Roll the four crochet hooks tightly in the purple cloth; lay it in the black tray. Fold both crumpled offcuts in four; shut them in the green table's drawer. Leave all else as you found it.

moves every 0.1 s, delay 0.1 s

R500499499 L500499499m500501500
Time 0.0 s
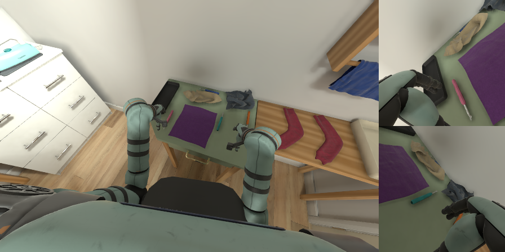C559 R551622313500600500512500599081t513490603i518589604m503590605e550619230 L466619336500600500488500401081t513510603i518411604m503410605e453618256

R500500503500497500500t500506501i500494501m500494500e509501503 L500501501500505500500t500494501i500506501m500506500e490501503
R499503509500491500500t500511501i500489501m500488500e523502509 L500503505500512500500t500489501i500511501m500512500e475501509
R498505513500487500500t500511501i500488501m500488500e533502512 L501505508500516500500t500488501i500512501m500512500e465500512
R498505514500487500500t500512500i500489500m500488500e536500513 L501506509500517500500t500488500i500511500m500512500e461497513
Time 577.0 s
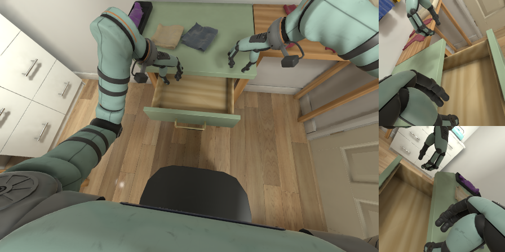C571 R538579334495600503413494550028t513519604i517559605m504560606e615547275 L482585329498600498413497450024t513479605i518443605m504442605e427594285

L492483513501513498500
L493484512502512499500
L496489507501508499500
L498495502
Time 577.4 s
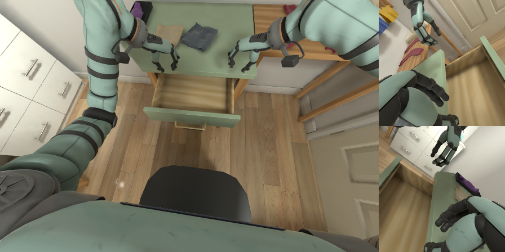C571 R538579334495600503413494550028t513519604i517559605m504560606e615547275 L479579335500600500405500469024t513479605i518443605m504442605e425587291

hold
hold
hold
hold
B504502500
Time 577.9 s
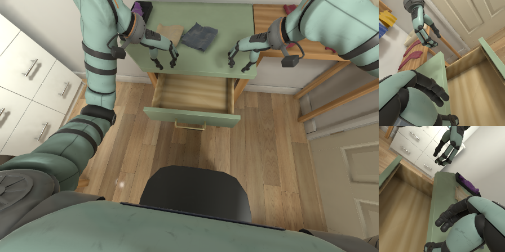C571 R538579334495600503413494550028t513519604i517559605m504560606e615547275 L479578335500600500404500471024t513479605i518443605m504442605e425587292

B514507500
B527514500
B539520500
B545524500
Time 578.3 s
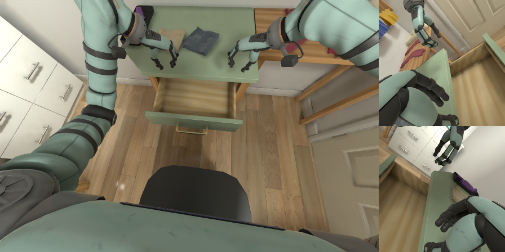C570 R538579335495600503413494550028t513519604i517559605m504560606e615547275 L478578337500600500404500471024t513479605i518443605m504442605e425587292

L498500501500500500500 B545524501
B539521501
B529515500
L502495494 B515507500
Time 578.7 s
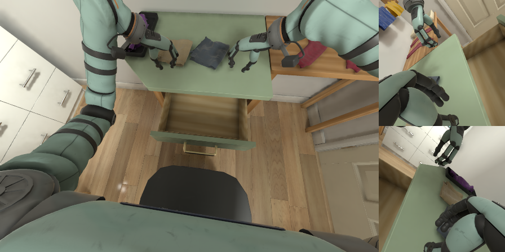C571 R538580333495600502413495550028t513519604i517559605m504560606e616547271 L479578335500600499404500471024t513479605i518443605m504442605e426586288

hold
R503497496500501500500
R501498498
hold
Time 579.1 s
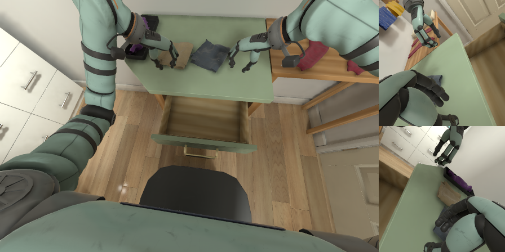C570 R538579334495600503414494550028t513519604i517559605m504560606e615547275 L479577335500600500404500471024t513479605i518443605m504442605e424587293

hold
hold
hold
hold
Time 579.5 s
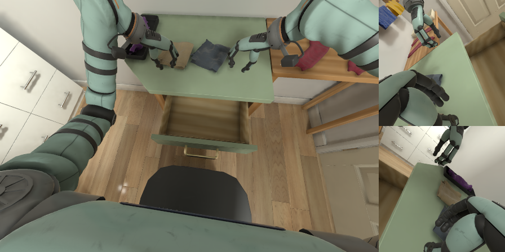C571 R538579334495600502414495550028t513519604i517559605m504560606e615547274 L479578335500600500404500471024t513479605i518443605m504442605e425586292

hold
R497503512t499499500i500502500m500501500
R494507526501500501500t499495500i500506500m500506500
R492509531
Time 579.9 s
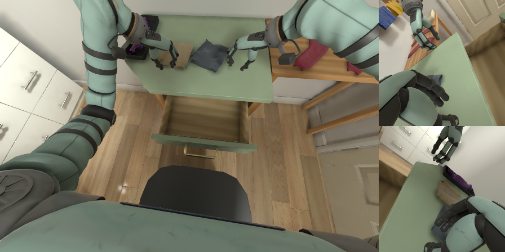C570 R537581338495600502414495550029t513518604i517560605m504560606e614547276 L479578335500600500404500471024t513479605i518443605m504442605e425587292

R492508530501500501500t500496500
R492507529
R493508530502500501500
R493508530
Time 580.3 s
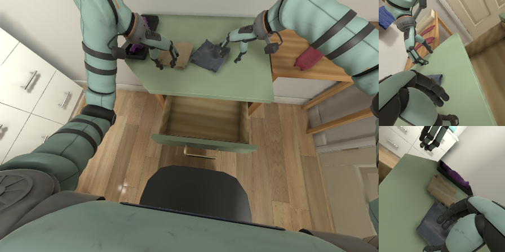C571 R534585351494600503414493550039t512514604i518565605m504565606e604551283 L479578335500600500404500471024t513479605i518443605m504442605e425586292

R493508529502500501500
R495510522
R498513514501500500500
R500514510
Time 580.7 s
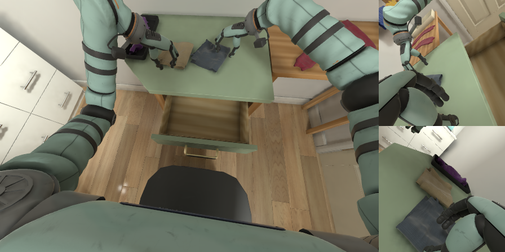C571 R531590363492600504414491549039t513514604i518565605m504566606e594554289 L479578335500600500404500471024t513479605i518443605m504442605e425586292

R500514510
R499514510
R499513509
R500507505
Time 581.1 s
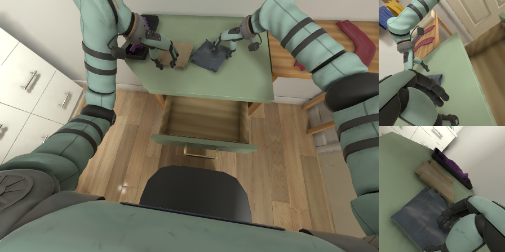C571 R531597368492600504413491549039t513514604i518565605m504566606e588557291 L479578335500600500404500471024t513479605i518443605m504442605e425586292

hold
hold
R500498498
hold
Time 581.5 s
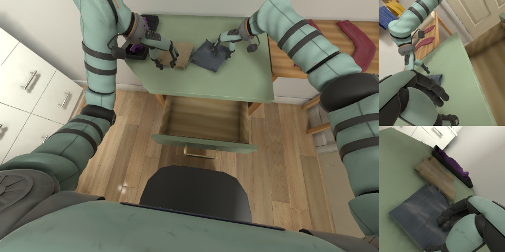C571 R531598369492600504414491549039t513514604i518565605m504566606e587558291 L479578335500600500404500471024t513479605i518443605m504442605e425586292

hold
R499498499
R499498500
hold
hold
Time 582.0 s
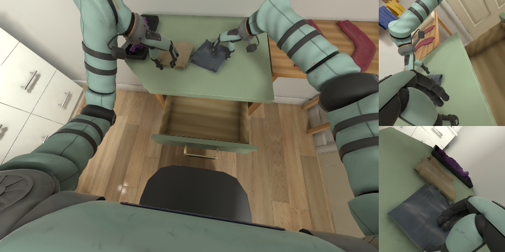C571 R531599369492600504414491549039t513514604i518565605m504566606e586558291 L479578335500600500404500471024t513479605i518443605m504442605e425587292

hold
R501504498500500499500
R502509497
R502508497499500499500
R501504498
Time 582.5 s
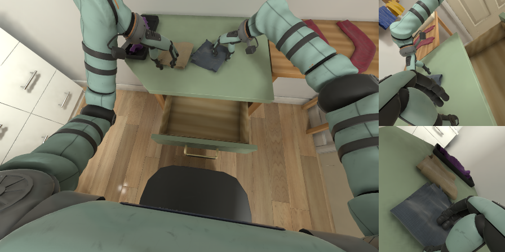C571 R531601369493600504413492549039t513514604i518565605m504566606e586559291 L479578335500600500404500471024t513479605i518443605m504442605e425587292

R500503499
R499502498
R500500498
hold
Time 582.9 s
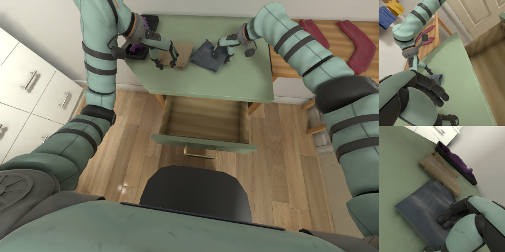C571 R531603369494600503413493550039t512514604i518565605m504565606e585560291 L479578335500600500404500471024t513479605i518443605m504442605e425586292

hold
Rt500503500i500498500m500497500
Rt500506500i500496500m500495500
Ri500496500m500495500
Ri500496500m500494500
Rt500504500i500496500m500494500
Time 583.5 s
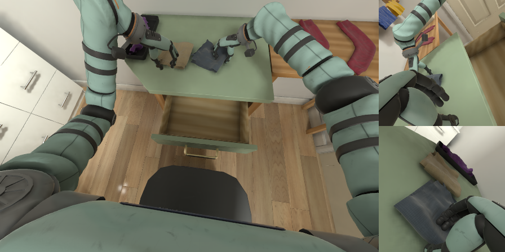C571 R531603369494600503413493550032t513518604i517562605m504562606e585560291 L479578335500600500404500471024t513479605i518443605m504442605e425587292

Rt500504500i500496500m500494500
Rt500504500i500496500m500494500
Rt500504500i500496500m500494500
Rt500504500i500496500m500494499
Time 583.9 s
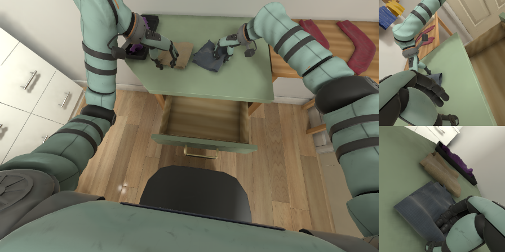C571 R531603369494600503413493550023t513522605i517557605m504556606e585560291 L479578335500600500404500471024t513479605i518443605m504442605e425587292

Rt500505500i500496500m500494499
Rt500505500i500496501m500494500
Rt500505500i500496500m500495500
Rt500506500i500494500m500495500
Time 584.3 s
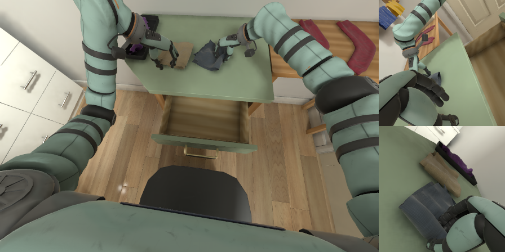C571 R531603369494600503413493550014t513525605i517553605m504551605e585560291 L479578335500600500404500471024t513479605i518443605m504442605e425587292

R500500499t500507499i500493499m500494499
Rt500507500i500494500m500494500
Rt500507500i500494500m500494500
Rt501503499i500494499m500499499
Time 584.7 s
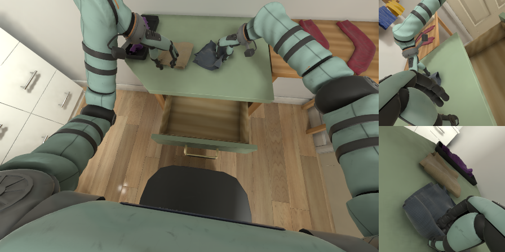C571 R531603369494600503413493549005t512529605i517547606m504546606e585560291 L479578335500600500404500471024t513479605i518443605m504442605e425587292

Ri500492498
Rt501511497i500495498m500496498
Rt501516496i499493498m500494499
Rt502520494i499491496m500493498
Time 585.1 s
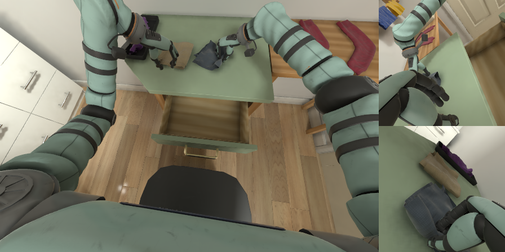C571 R531603369494600503413493550003t512528606i518543606m504545605e585560291 L479578335500600500404500471024t513479605i518443605m504442605e425587292

Rt502521493
hold
hold
R499501500t502519494
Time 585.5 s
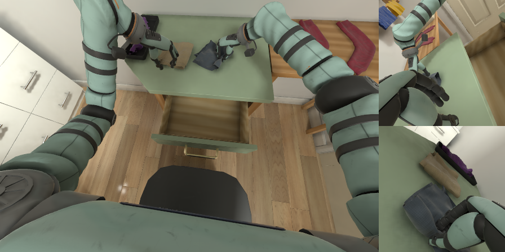C571 R531603369494600503413493549001t512530606i518544606m503544606e585560291 L479578335500600500404500471024t513479605i518443605m504442605e425587292

R498501500
R498501500501500500500
R498501500
R498501500
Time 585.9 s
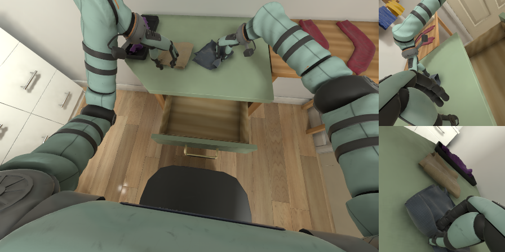C570 R530603369494600504413493549001t513531606i518545606m503544606e585560292 L479578335500600500404500471024t513479605i518443605m504442605e425587292

R498501500500500501500
R498501500
R498501500
R497501500
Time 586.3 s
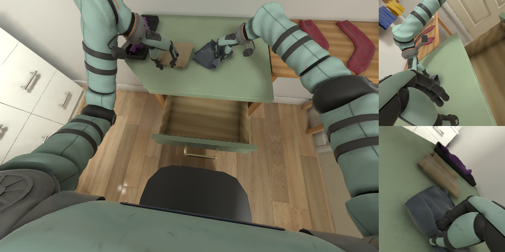C570 R530603370493600504413492549001t513531606i518545606m503544606e584560292 L479578335500600500404500471024t513479605i518443605m504442605e425587292

R497501500
hold
R498501499
hold
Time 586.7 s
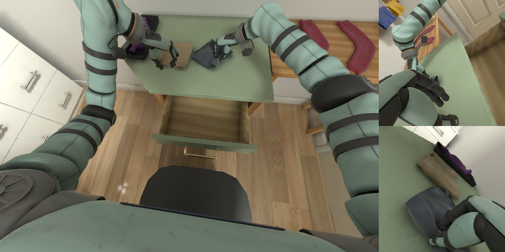C571 R529603370493600504413492549001t513531606i518545606m503544606e583560292 L479578335500600500404500471024t513479605i518443605m504442605e425587292

hold
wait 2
R498497499
R496493500
R494490500
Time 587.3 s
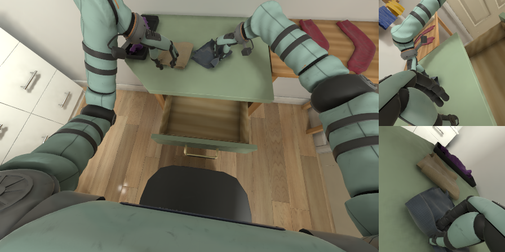C571 R528602370493600504413492549000t513532606i518545606m503544606e583560292 L479578335500600500404500471024t513479605i518443605m504442605e425587292

R494487499
R495484497
R495481497500499500500
R494480497
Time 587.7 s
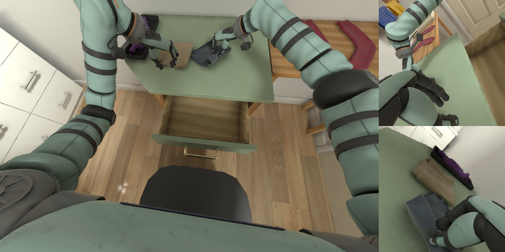C571 R526597370493600504413492549000t513532606i518545606m503544606e582557293 L479578335500600500404500471024t513479605i518443605m504442605e425586292

R494480497499499499500
R494479497
R493480496500499499500
R494480496500499499500
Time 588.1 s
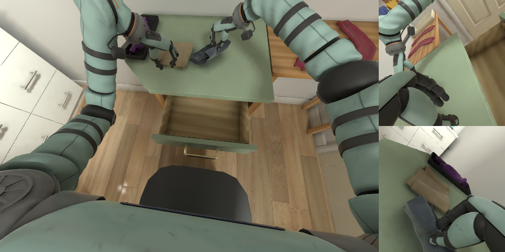C571 R523589369494600503413493548000t513532606i518545606m503544606e582553294 L479578335500600500404500471024t513479605i518443605m504442605e425586292

R495482497499499499500
R497488498
R499495498
hold
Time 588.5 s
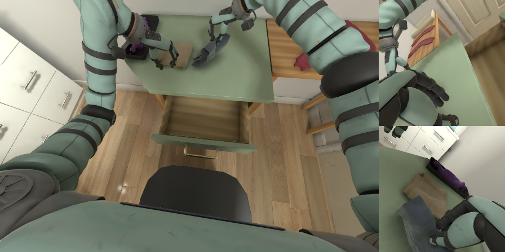C571 R522583369495600502412495547000t513532606i518545606m503544606e581549295 L479578335500600500404500471024t513479605i518443605m504442605e425586292

hold
hold
R498490495
R495481492500499499500e500488502
R494477492500498499500
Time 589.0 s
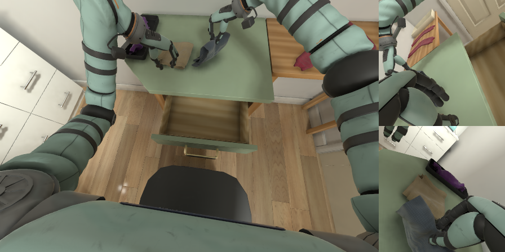C571 R521580367496600502412495547000t513532606i518545606m503544606e581548295 L479578335500600500404500471024t513479605i518443605m504442605e425586292

R495477492
R494477491499498500500
R494478490499498499500
R494481484499497498500
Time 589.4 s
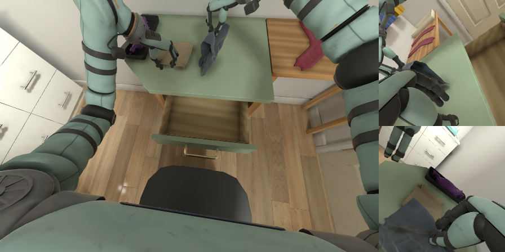C571 R518571364497600502410496544000t513532606i518545606m503544606e582543296 L479578335500600500404500471024t513479605i518443605m504442605e425586292

R495484478499496498500
R494485475499496499500
R494487473499495499500
R496492474499495499500
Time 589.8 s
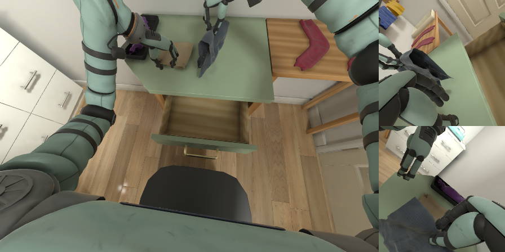C571 R516565355499600501408499539000t513532606i518545606m503544606e585539295 L479578335500600500404500471024t513479605i518443605m504442605e425586292

R498497475499496499500
R498499474500495500500
R498499475500495500500
R498499475499495500500
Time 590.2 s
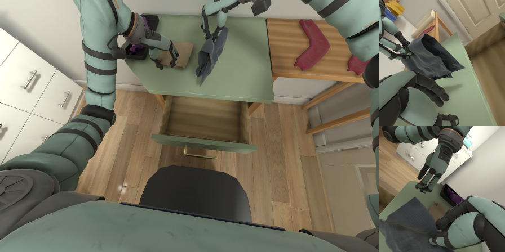C571 R514564344500600501405500533000t513532606i518545606m503544606e590539293 L479578335500600500404500471024t513479605i518443605m504442605e425586292

R498499475499495500500
R498499475500495500500
R498499475500496500500
R498499475499496500500
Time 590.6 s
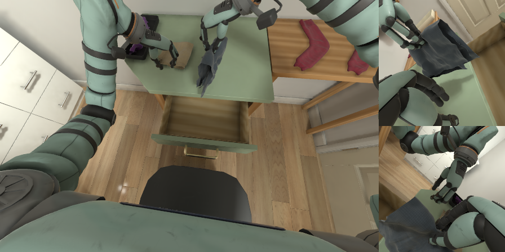C571 R514564334500600501403500526000t513532606i518545606m503544606e594539291 L479578335500600500404500471024t513479605i518443605m504442605e425586292

R498499475499495500500
R498499475499495500500
R498499475500495500500
R498499475500495500500
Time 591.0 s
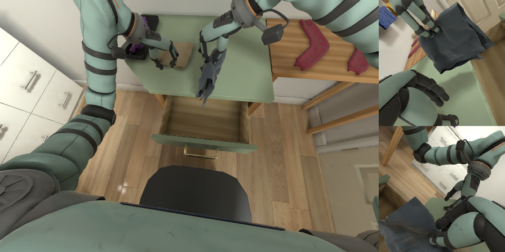C571 R513564323500600500402500519000t513532606i518545606m503544606e598539289 L479578335500600500404500471024t513479605i518443605m504442605e425586292

R498500475499496500500
R498505478499497500500
R498511482500498500500
R498513484500498500500
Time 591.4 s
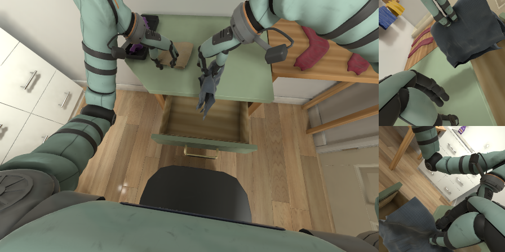C571 R512566313500600500401500514000t513532606i518545606m503544606e601540287 L479578335500600500404500471024t513479605i518443605m504442605e425586292

R498513485
R498514484500498500500
R498514485
R499516490
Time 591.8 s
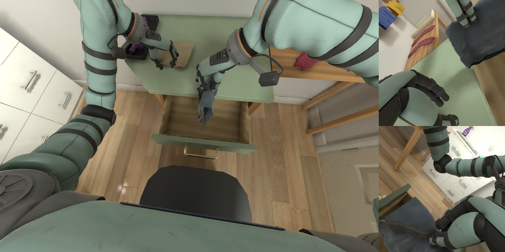C571 R511573307500600501401500511000t513532606i518545606m503544606e602544286 L479578335500600500404500471024t513479605i518443605m504442605e425586292

R500517495
R500518497
R500519498
R500518498
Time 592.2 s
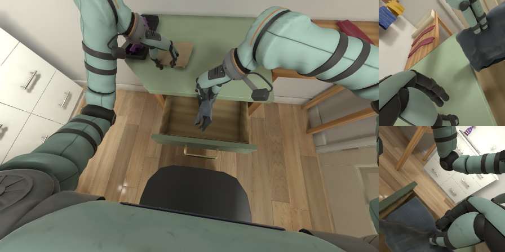C571 R511581305500600500401500511000t513532606i518545606m503544606e603549285 L479578335500600500404500471024t513479605i518443605m504442605e425586292

R500518497
R500518497
R500517498
R500510499
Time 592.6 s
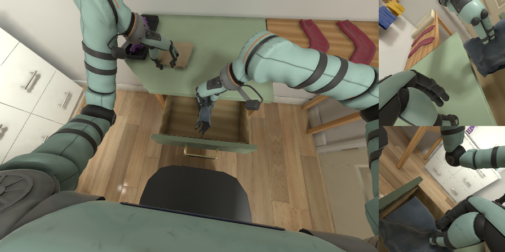C571 R511590304500600500401500511000t513532606i518545606m503544606e603555283 L479578335500600500404500471024t513479605i518443605m504442605e425586292

R499502499
hold
hold
hold
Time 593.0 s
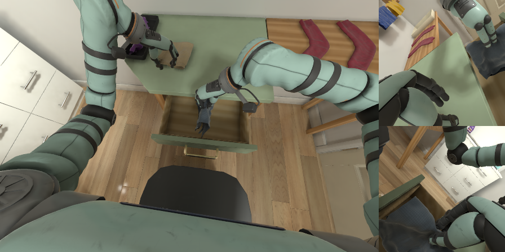C571 R511592304500600500401500511000t513532606i518545606m503544606e603557283 L479578335500600500404500471024t513479605i518443605m504442605e425586292

hold
hold
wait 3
R502506501
R503513504
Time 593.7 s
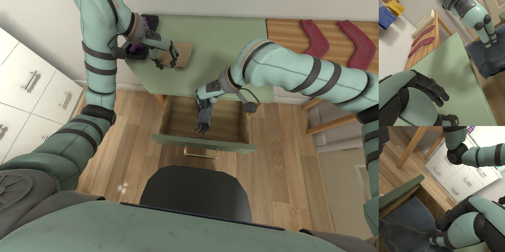C571 R511592304500600500401500511000t513532606i518545606m503544606e603557283 L479578335500600500404500471024t513479605i518443605m504442605e425586292

R504516505
R504515504
R504514502
R505512500500500499500
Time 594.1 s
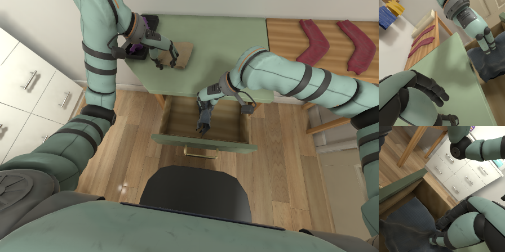C571 R513598306500600500401500511000t513532606i518545606m503544606e604562281 L479578335500600500404500471024t513479605i518443605m504442605e425586292

R506511499
R506511499500500499500
R507511499500500498500
R507510498500500498500
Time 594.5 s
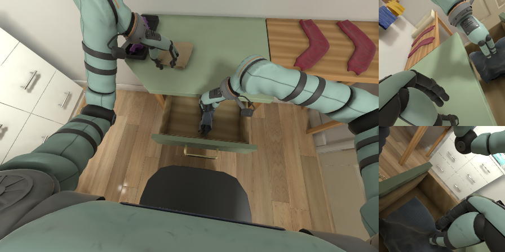C571 R515604307501600500401501511000t513532606i518545606m503544606e605565279 L479578335500600500404500471024t513479605i518443605m504442605e425586292

R507510498500500498500
R507510498
R508510498500500498500
R508510498
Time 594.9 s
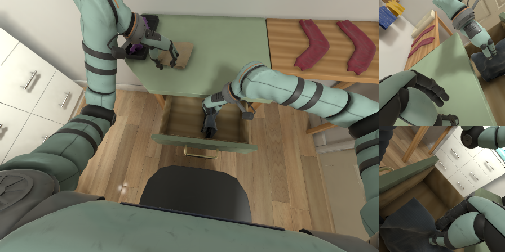C571 R518610307504600500401504511000t513532606i518545606m503544606e606566276 L479578335500600500404500471024t513479605i518443605m504442605e425586292

R508510498500500498500
R507509498500500498500
hold
R501500499
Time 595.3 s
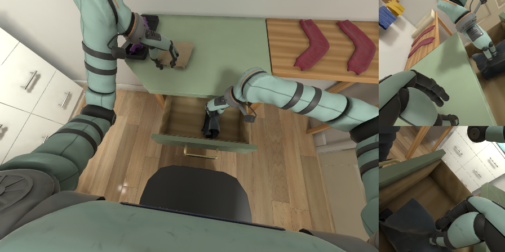C571 R522615306507600500401507511000t513532606i518545606m503544606e608568274 L479578335500600500404500471024t513479605i518443605m504442605e425586292

hold
hold
hold
hold
R504503499
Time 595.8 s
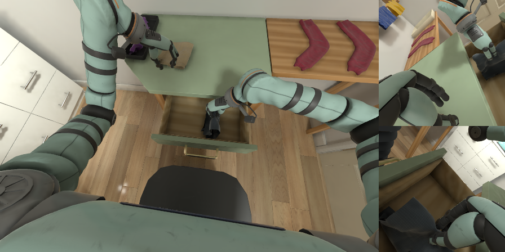C571 R522615306507600500401507511000t513532606i518545606m503544606e608568274 L479578335500600500404500471024t513479605i518443605m504442605e425586292

R508507498
R509508497500500499500
R509508497
R510508498
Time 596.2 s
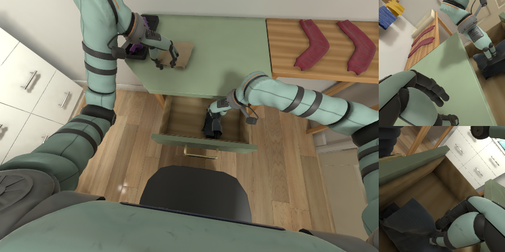C571 R525618306507600499401507511000t513532606i518545606m503544606e609569272 L479578335500600500404500471024t513479605i518443605m504442605e425586292

R510508498
R509508497500500499500
R509508498
R508507498
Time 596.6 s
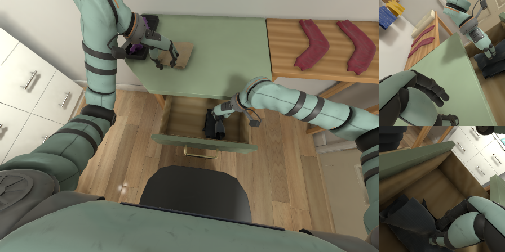C571 R529622305508600499401508511000t513532606i518545606m503544606e612570269 L479578335500600500404500471024t513479605i518443605m504442605e425586292

R508506498
R507506498500500499500
R507506498
R507506498
